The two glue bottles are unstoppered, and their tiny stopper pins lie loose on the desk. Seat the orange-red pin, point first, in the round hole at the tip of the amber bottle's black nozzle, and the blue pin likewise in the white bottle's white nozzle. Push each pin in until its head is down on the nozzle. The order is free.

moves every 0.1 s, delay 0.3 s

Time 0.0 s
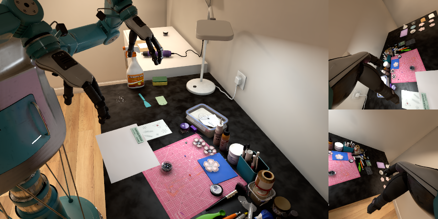C537 R455578356500600500586500450096t515488623i521606624m504606625e400534303 L482584439500600500414500550096t515512623i521394624m504394625e437581503

hold
Lm500502500
Li498500500m500519499
Li496500500m500544485
Li495500500m501555462
Lm502542456
Li498500500m502519468
Lm501504486
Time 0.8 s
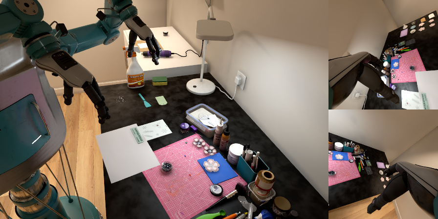C537 R455578356500600500586500450096t515488623i521606624m504606625e400534303 L482584439500600500414500550086t515512623i518395624m504427618e437581503

Lm500501494
Lm500500496
Lm500500497
Le504504497
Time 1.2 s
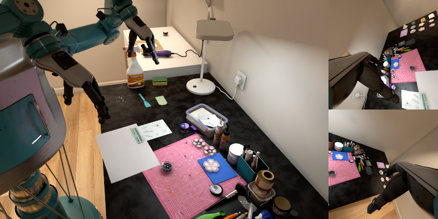C537 R455578356500600500586500450096t515488623i521606624m504606625e400534303 L482584439500600500414500550072t515512623i516395624m506456578e437581503

Lm500500499e506508496
Le507508495
Le506508496
Le506506495
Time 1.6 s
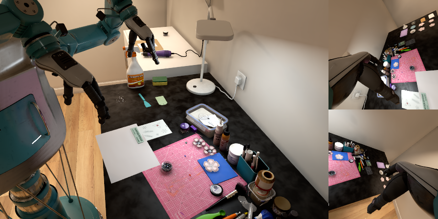C537 R455578356500600500586500450096t515488623i521606624m504606625e400535303 L482584439500600500414500550072t515512623i516395624m506456575e438582502

Le507506494
Le508507493
Le509509492
Le509510492
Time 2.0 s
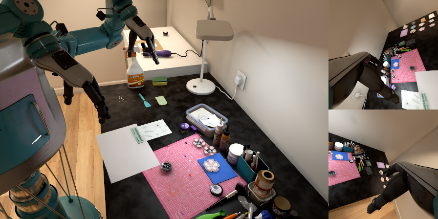C537 R455578356500600500586500450096t515488623i521606624m504606625e400534303 L482584439500600500414500550072t515512623i516395624m506456574e440585500

L503506498500498500500t500494501i499506501
L507515496500496500500t500489501i499511501
L513528494500492500500t500489501i500511501e493511502
L518539492500489500500t500489499i500512495
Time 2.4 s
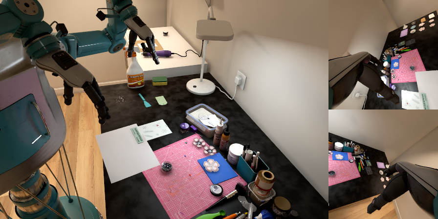C537 R455578356500600500586500450096t515488623i521606624m504606625e400534303 L482584439500600500413500550071t515512623i516395624m506456574e444589497

L521547490500487500500t500489494i500513488
L523549488500486499500t500488487i501514483
L524550488500485499500t500489484i501511487
L523550489500485499500t500491488i501510494
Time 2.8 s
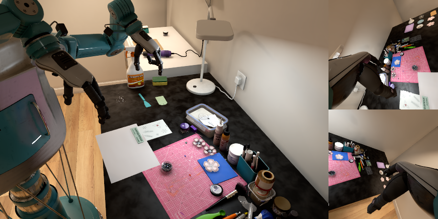C537 R455578356500600500586500450096t515488623i521606624m504606625e400535303 L488597436499600500408499539049t515498624i515412623m506456574e442593497

L522547489500487500500t501489493i501510498e506494499
L520542490499488500500t501490497i501512500e510492496
L519538491499489499500t502489499i501505500e513487495
L519539492500488499500t501492500i500505500e514503490
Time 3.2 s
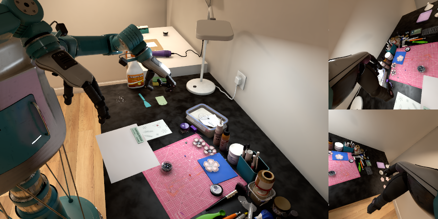C537 R455578356500600500586500450096t515488623i521606624m504606625e400535303 L497618432499600501402499519027t516484608i516427608m506456574e441595497

L521541491500487499500t501494500i501503500
L522544489499487499500i500501500
L523548488500487499500t500500499i501506498m500500499
L523549488500486499500t500502500i500502500m500500501
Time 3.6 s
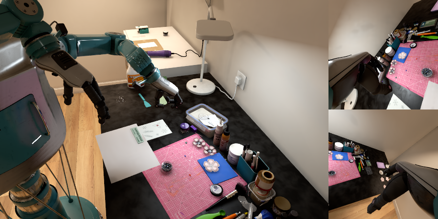C537 R455578356500600500586500450096t515488623i521606624m504606625e400535303 L505635428499600501400499502010t517472607i517435608m506456574e446592495

L523550488500485500500t500499500i500501500m500500501
L521551490500486500500t501492497i501507497m500500498
L519551492500487499500t500498500i500499500m500499500
L514547494500489499500m500500501
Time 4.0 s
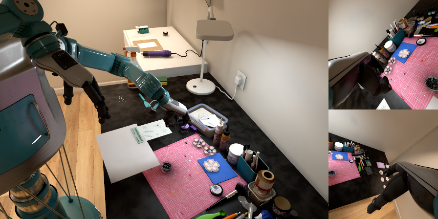C537 R455578356500600500586500450096t515488623i521606624m504606625e400535303 L515655423500600500402499482008t518471606i518439607m506457574e450611482

L509541497500491499500m500500501
L505532499500493499500t500501501
L502523500500496499500
L500513501500498500500
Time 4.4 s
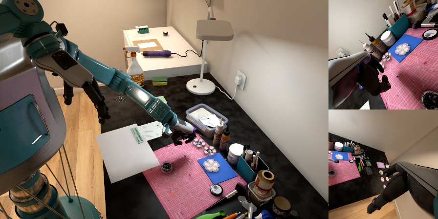C537 R455578356500600500586500450096t515488623i521606624m504606625e400535303 L521675419499600500406499466005t518468606i518439607m506456574e450623468

L500506500500499500500
hold
hold
hold
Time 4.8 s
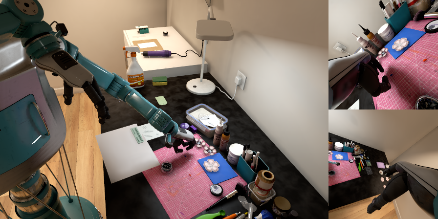C537 R455578356500600500586500450096t515488623i521606624m504606625e400535303 L522684419500600500408500461006t518468607i518438607m506456574e449627463

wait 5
L500501500
L500502499
L501504497
L501504496
L501505496
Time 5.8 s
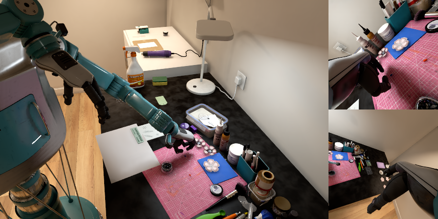C537 R455578356500600500586500450096t515488623i521606624m504606625e400535303 L522684419500600500408500461006t518468607i518438607m506456574e449628462

L501505497
L501505497
L501505498
L501505499
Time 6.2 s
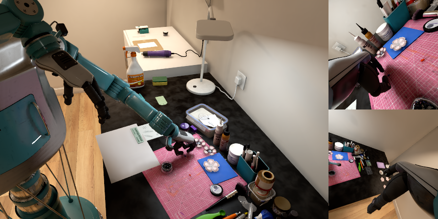C537 R455578356500600500586500450096t515488623i521606624m504606625e400535303 L523686418500600500408500461006t518468607i518438607m506456574e449628461

L500505499
L500506499
L500506500
L500506500
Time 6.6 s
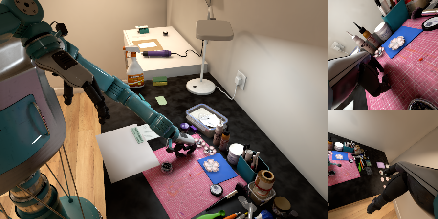C537 R455578356500600500586500450096t515488623i521606624m504606625e400535303 L523688417500600500408500461006t518468607i518438607m506456574e449629459

L500506500
L500500500
hold
hold
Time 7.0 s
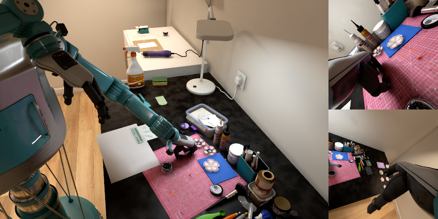C537 R455578356500600500586500450096t515488623i521606624m504606625e400535303 L523690417500600500408500461006t518468606i518438607m506456574e449630458

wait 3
Lt500499500i500501501
Lt500495500i500504501
Li500505500
L499501500i501505500
Li501505500
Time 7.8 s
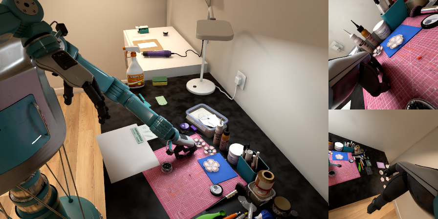C537 R455578356500600500586500450096t515488623i521606624m504606625e400535303 L523690417500600500408500461005t518468606i518438608m506456574e449630458

Li501505500
Lt500499500i500505500
Lt500498500i500504500
Lt500496500
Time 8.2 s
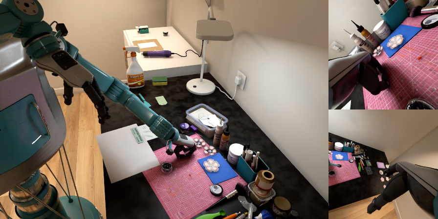C537 R455578356500600500586500450096t515488623i521606624m504606625e400535303 L523690417500600500408500461000t518463606i519443608m506457574e448630458

L500502500t500500499i500501499
L500502500t500499498i500502498m500500498
Lm500500497
Lt500498499m500500497
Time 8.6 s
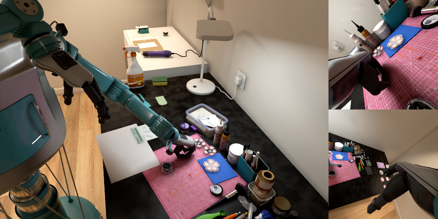C537 R455578356500600500586500450096t515488623i521606624m504606625e400535303 L523690417500600500408500461000t518462607i519447608m506457574e448630458

Lm500500497
hold
hold
L500497500501502500500
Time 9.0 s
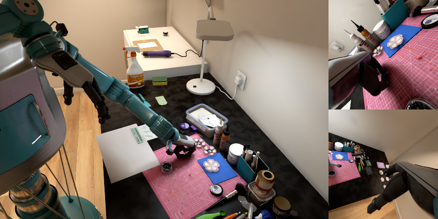C537 R455578356500600500586500450096t515488623i521606624m504606625e400535303 L523690417500600500408500461000t518463606i519447607m506456571e448630458

L500491500502505500500
L501486500504509500500
L501485500505513500500
L503488500506515500500
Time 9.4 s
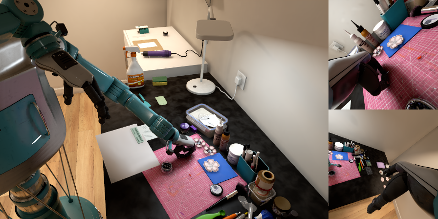C537 R455578356500600500586500450096t515488623i521606624m504606625e400535303 L523690417500600501408500461000t518463606i519447607m506456569e449630458

L503491500507516500500
L504493501507517499500
L503494500507517500500
L503494501507516500500
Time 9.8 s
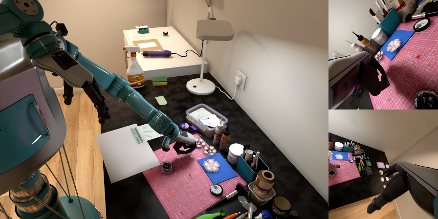C537 R455578356500600500586500450096t515488623i521606624m504606625e400535303 L524684417501600507403502478000t518462606i519447607m506456569e450627462

L503494501506516500500
L503494501506517500500
L502494501507517500500
L502494501507516500500
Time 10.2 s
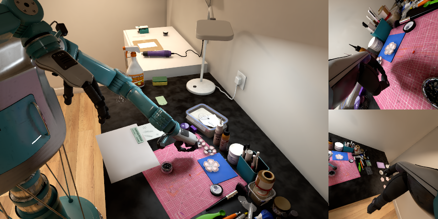C537 R455578356500600500586500450096t515488623i521606624m504606625e400535303 L525681418504598517400504502000t518462606i519447607m506456569e451623465

L503494501506515500500
L502495500505514500500
L502496501505512500500
L501497500504509500500
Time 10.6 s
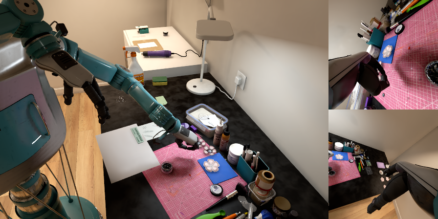C537 R455578356500600500586500450096t515488623i521606624m504606625e400535303 L526679419509596525403503526000t518462606i519447607m506456569e453620469

L501497500502506500500
hold
hold
L500500500500500500500
